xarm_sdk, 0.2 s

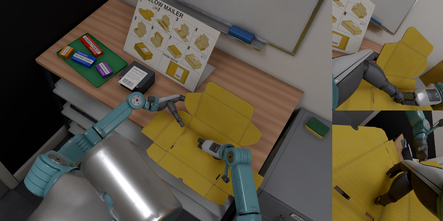R 589 -36 778, 37 2 -93, 1 100 3, 77, tips 14 0 124, 22 93 125, 4 92 125. L 627 105 880, -2 -96 -28, -100 0 9, 96, tips 15 12 123, 22 -104 125, 4 -107 125. Base. Camera -50 -183 1991, 48 28 -83, 56 -83 4
right.set_servo_cartesian([588.8, -35.7, 777.8, 178.2, 21.9, 178.5])
right.set_gripper_position(682)
right.move_thumb(14.3, 0.4, 124.4)
right.move_index(21.6, 92.8, 125.1)
right.move_middle(4.0, 92.1, 125.1)
left.set_servo_cartesian([627.5, 105.0, 880.4, 162.8, -72.9, -73.5])
left.set_gripper_position(850)
left.move_thumb(15.2, 12.2, 123.0)
left.move_index(22.4, -104.2, 124.6)
left.move_middle(4.0, -106.8, 125.1)
base.move(0.0, 0.0, 0.0)

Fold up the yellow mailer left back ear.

right.set_servo_cartesian([584.2, -35.5, 765.2, 178.5, 20.9, 179.0])
right.set_gripper_position(550)
right.move_thumb(21.3, 7.0, 125.3)
right.move_index(25.1, 93.4, 125.2)
right.move_middle(4.0, 92.2, 125.1)
left.set_servo_cartesian([584.9, 110.4, 871.0, 177.9, -72.0, -93.4])
left.move_thumb(15.2, 12.0, 123.1)
left.move_index(22.2, -100.5, 125.6)
left.move_middle(4.4, -107.1, 125.4)
